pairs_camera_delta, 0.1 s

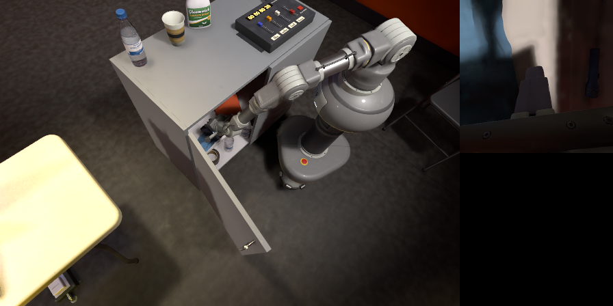R -137 -129 1188, -66 -9 74, -53 -65 -54, 0. Camera 1536, 5 -42 -90

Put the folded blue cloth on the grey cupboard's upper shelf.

position x=+4 y=-24 z=-6 rotation rx=+0.3 ry=+0.9 rz=+0.7 grip=+1
